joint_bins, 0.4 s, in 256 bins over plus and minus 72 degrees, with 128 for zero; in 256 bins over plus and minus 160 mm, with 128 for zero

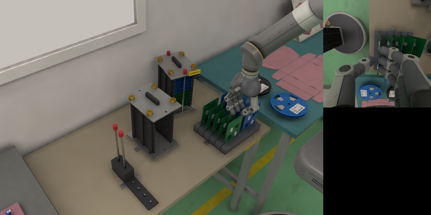R joints -17 15 -12 128 -6 44 -9, 461 45 981, 0 0 -100, 100 -1 0, 8, tips 0 -17 174, 30 14 177, 0 14 177, -30 14 177. Torso joints 795. Base. Camera -55 920 1826, 57 -49 -66, -64 -77 1

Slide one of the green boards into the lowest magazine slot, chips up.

128 133 129 128 131 122 129 14 128 128 128 128 128 128 128 128 128 128 128 128 128 128 128 128
